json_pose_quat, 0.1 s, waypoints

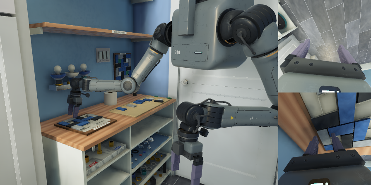R 491 -629 52, 19 -4 -98, -41 90 -12, 45. L 268 219 55, 9 5 -99, 2 100 5, 94. Base. Camera 677 685 465, -45 -87 -21, -89 46 0
{"right": {"position": [0.491, -0.629, 0.052], "rotation": [0.088, -0.216, 0.972, -0.042], "gripper": 0.045}, "left": {"position": [0.268, 0.219, 0.055], "rotation": [0.044, 0.011, 0.999, 0.024], "gripper": 0.094}, "base": [0.000, 0.000, 0.000]}

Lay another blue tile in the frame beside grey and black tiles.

{"right": {"position": [0.445, -0.650, 0.058], "rotation": [0.087, -0.159, 0.983, -0.041], "gripper": 0.046}, "left": {"position": [0.268, 0.218, 0.055]}}
